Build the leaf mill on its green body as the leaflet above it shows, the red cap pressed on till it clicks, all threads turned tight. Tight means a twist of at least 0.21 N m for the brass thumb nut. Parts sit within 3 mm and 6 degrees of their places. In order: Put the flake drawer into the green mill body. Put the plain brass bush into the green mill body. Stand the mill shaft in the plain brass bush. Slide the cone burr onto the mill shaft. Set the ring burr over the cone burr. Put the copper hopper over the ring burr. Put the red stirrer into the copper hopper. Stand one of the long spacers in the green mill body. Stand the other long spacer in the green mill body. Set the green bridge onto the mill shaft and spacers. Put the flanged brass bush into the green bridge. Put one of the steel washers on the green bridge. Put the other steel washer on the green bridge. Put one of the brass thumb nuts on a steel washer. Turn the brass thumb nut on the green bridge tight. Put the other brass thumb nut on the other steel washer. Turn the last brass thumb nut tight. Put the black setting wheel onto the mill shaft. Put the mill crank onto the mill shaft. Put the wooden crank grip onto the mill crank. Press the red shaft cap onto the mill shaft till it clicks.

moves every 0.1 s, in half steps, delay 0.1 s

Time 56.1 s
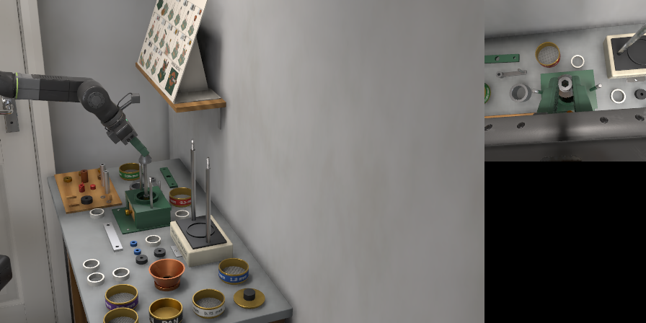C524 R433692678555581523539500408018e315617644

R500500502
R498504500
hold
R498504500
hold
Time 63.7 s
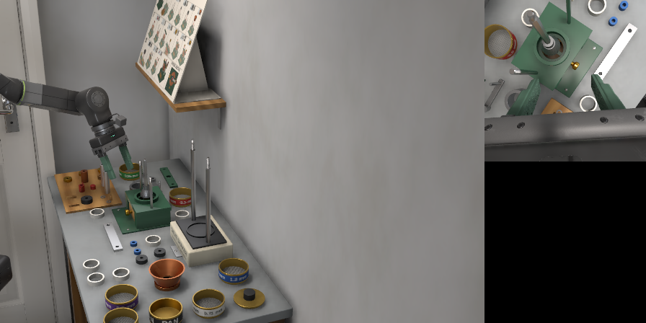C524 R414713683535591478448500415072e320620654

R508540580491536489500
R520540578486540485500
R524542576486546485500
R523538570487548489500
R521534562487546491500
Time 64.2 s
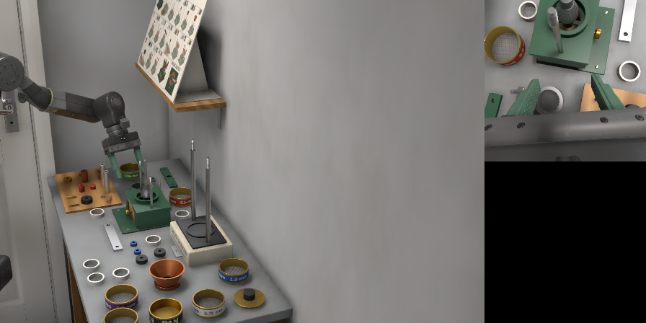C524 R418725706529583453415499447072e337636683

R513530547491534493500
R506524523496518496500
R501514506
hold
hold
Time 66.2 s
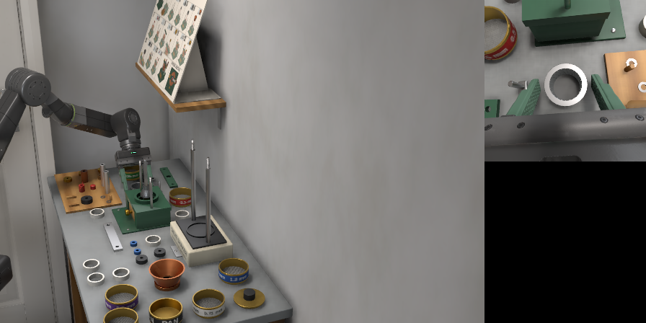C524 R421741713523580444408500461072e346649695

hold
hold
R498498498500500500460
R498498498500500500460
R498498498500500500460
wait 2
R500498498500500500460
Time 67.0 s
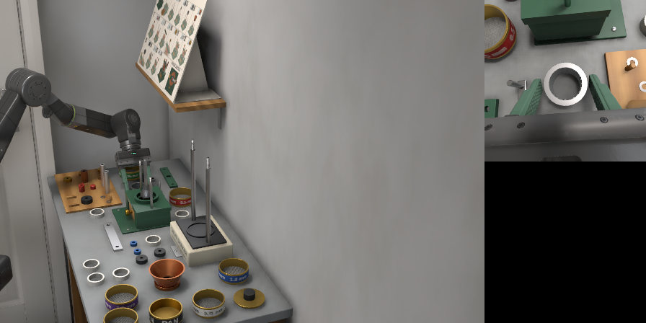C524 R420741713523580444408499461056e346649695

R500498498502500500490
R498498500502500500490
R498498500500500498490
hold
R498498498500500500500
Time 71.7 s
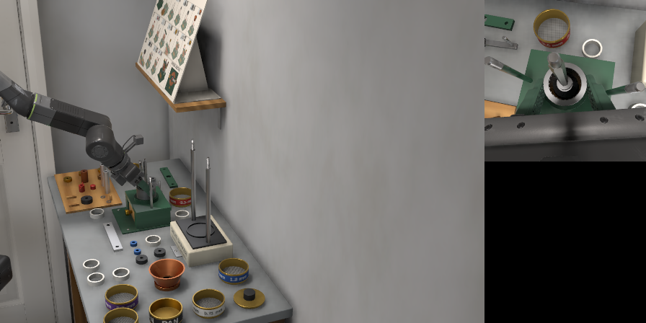C524 R433724678547580537561500421056e330622647

R498504498
R498502498
hold
hold
R498500500500500500515
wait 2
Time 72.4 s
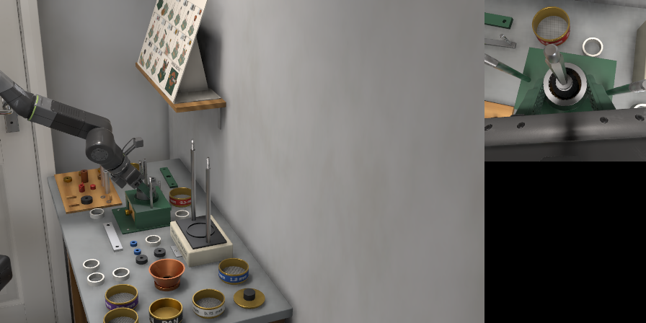C524 R433725678548580537561500421056e331622647

hold
hold
hold
R498492500
R498480500
R498458500
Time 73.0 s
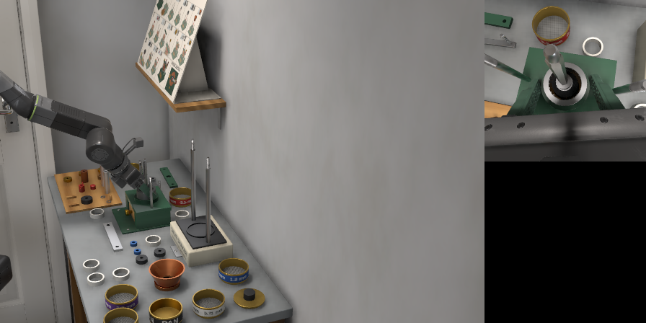C524 R433724678547580537561500421071e330622647

R498434500
R498414500
R498402500
R503402488498500500500
R509410469496500502500
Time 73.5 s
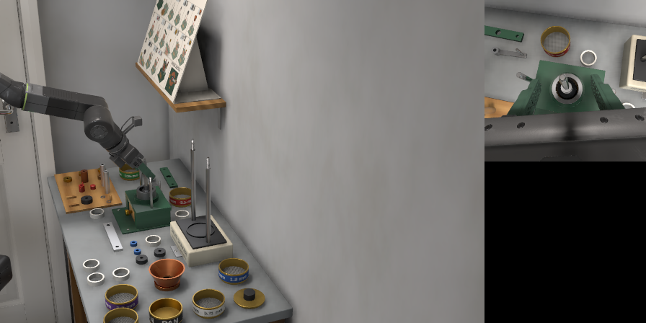C524 R433703678548580537561500421071e320618643

R516440446497500506500
R522482421493500509500
R525516409491500511500
R525534409493500511500
R525540411493500509500
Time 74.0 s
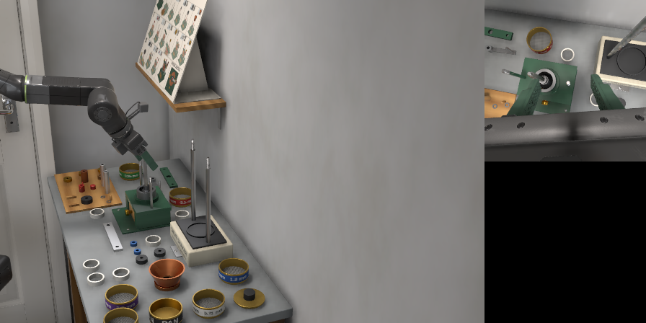C524 R439696659541585532561500421071e326620640

R525542409491500509500
R525542409491500509500
R525542411491500509500
R525540411491500511500
R525540409491502511500
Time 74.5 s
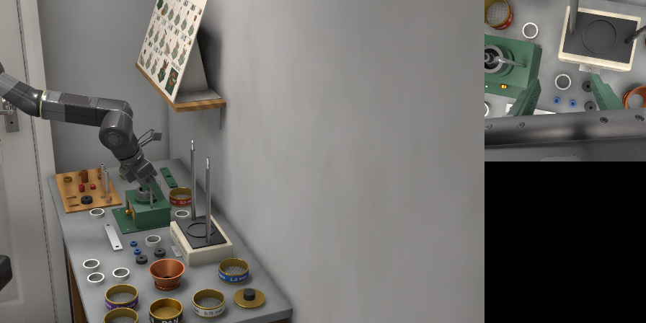C524 R446708634533591526561500421071e341626634

R525542409493502509500
R525542411493500509500
R525540411491500509500
R525540411491500509500
R523538415491500509500
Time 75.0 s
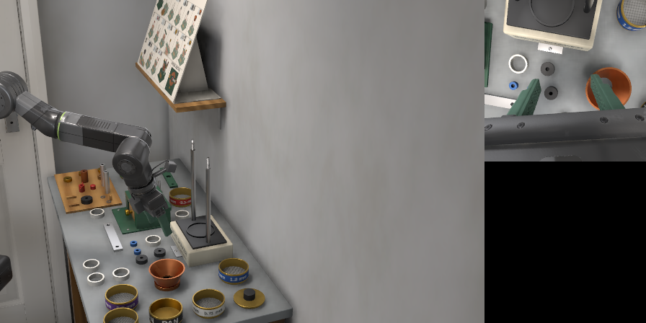C524 R453718611525595520561501421071e354633627

R522536421491500509500
R516530442495500507500
R507526467496500502500
R501516488
hold
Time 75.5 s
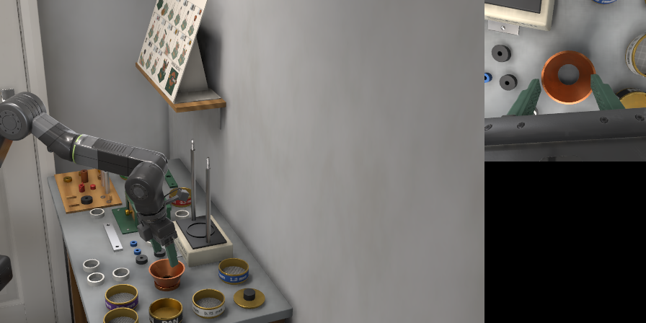C524 R458729592518597514561500421071e366643619

R500500502
hold
hold
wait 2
R498498504
hold
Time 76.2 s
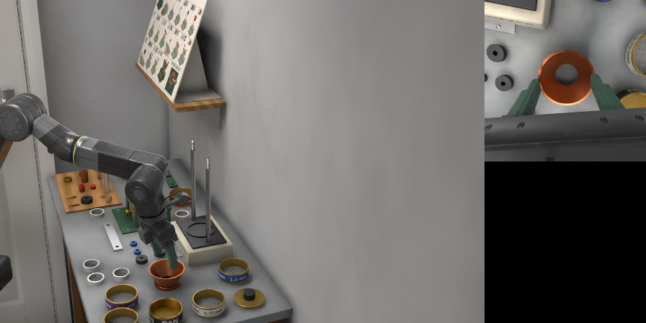C524 R458729592518597514561500421071e366643619

hold
hold
R498498502500500500538
hold
hold
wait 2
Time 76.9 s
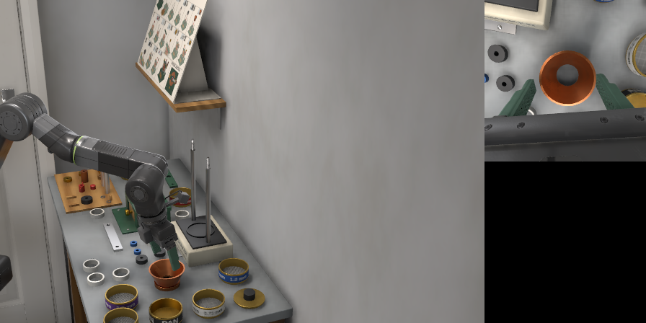C524 R458729593518597514561500421107e366643619

hold
R498504500
R500512500
R502522500
R500532500
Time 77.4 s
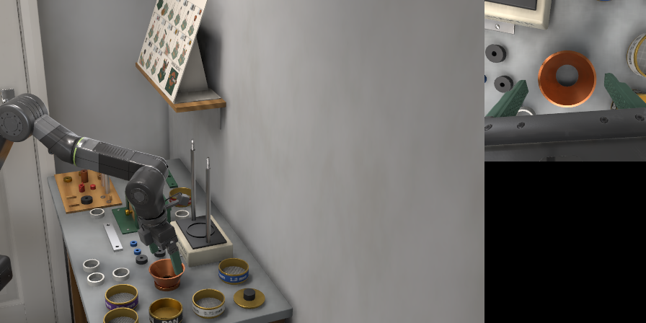C524 R458731592518597514561500421109e366643619

R500532500
R498522502
R498510502
hold
R498500500
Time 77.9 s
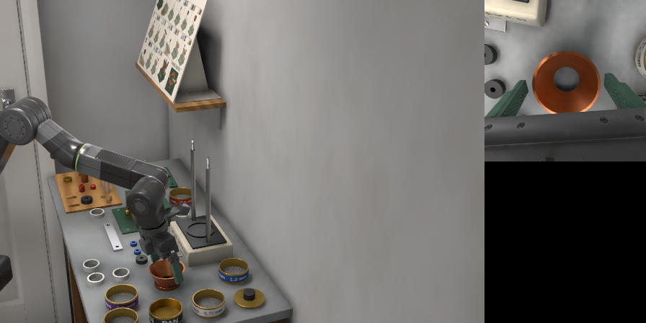C524 R458737592518597514561500421109e368645618

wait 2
R500498502500500500460
R500498502500500500460
R498498502500500500460
hold
R498498500500500500460
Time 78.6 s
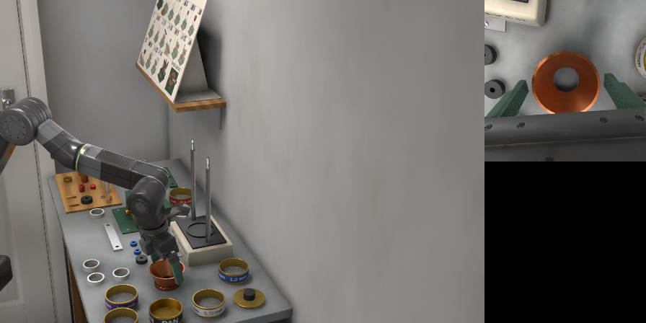C524 R458737592518597514561500421099e368646618

R498498500500500500490
R498498502500500500490
R498498502500500500490
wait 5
R500486500
R498470502
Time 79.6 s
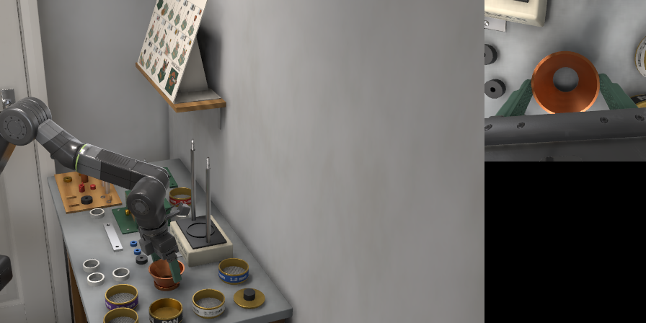C524 R458737592518597514561500421092e368645618

R493444513
R491426529500498500500
R484426554500496500500
R476438575500494500500
R473444587500492500500
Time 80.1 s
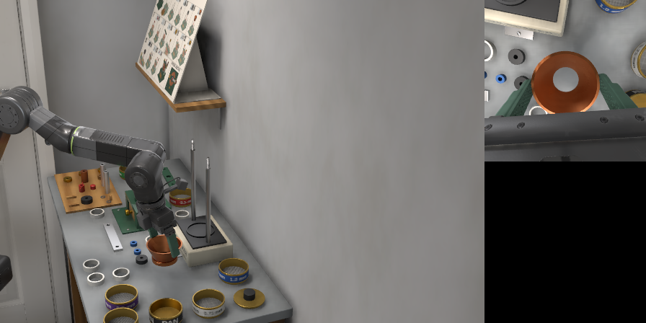C524 R455720603517597515563500423092e360637624

R473448591500492500500
R471450591500492500500
R471450589500492500500
R471450589500492500500
R471450591500492500500
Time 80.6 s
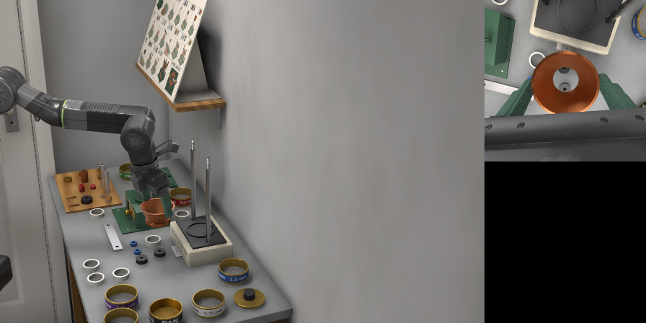C524 R448706628516597515569500428092e348629635

R471450591502492500500
R473450589502492500500
R473450587500492500500
R471450589500492500500
R471450589500492500500
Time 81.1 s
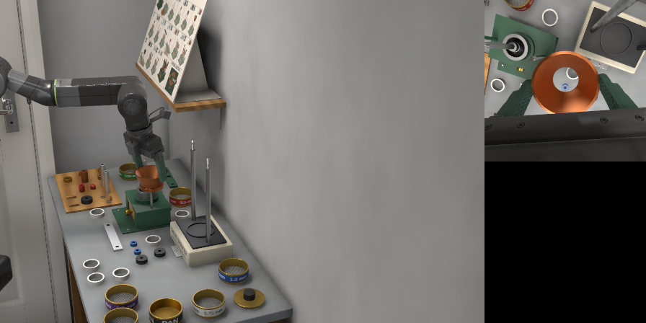C524 R441694650515597516574500432092e341625641

R471452589500492500500
R471452589502492500500
R473460585502492500500
R479498567500494500500
R484540544500496500500
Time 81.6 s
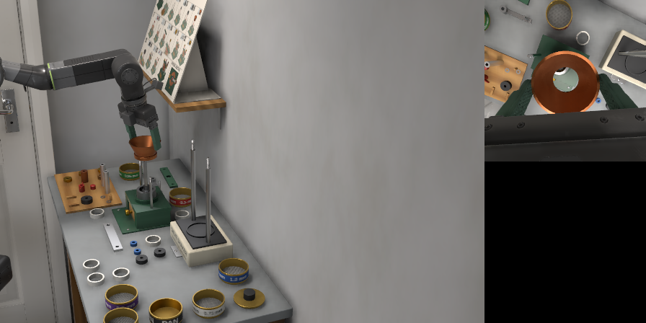C524 R434683675514597517578499438092e334623648

R492564521
R497568506
R498570498
R498566498
R498550498
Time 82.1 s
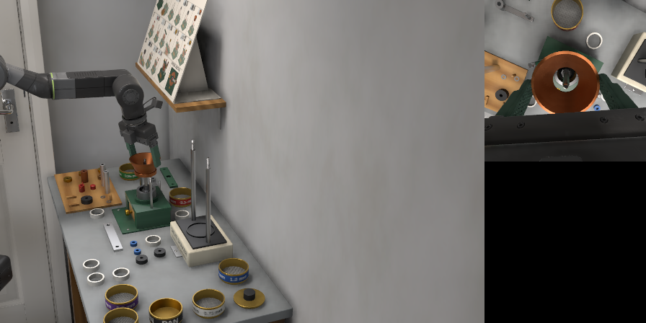C524 R433703679514597518579500439092e336624651

R498532500
R496514498
hold
hold
R500498500
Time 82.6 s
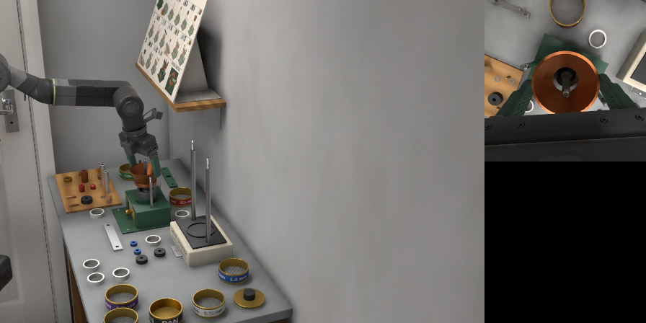C524 R433708679514597518579500439092e337625651

hold
R498506500
R498514498
R498520498
R498518498
